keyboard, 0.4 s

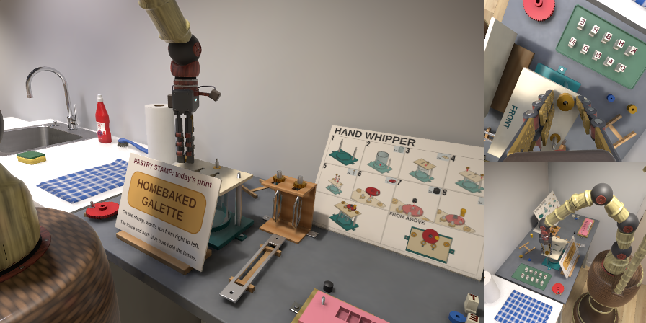R -147 268 838, 0 100 -1, 10 1 100, 41. Base. Camera 448, 1 33 95, 100 -3 0

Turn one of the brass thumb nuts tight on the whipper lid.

> q42 j1 x20
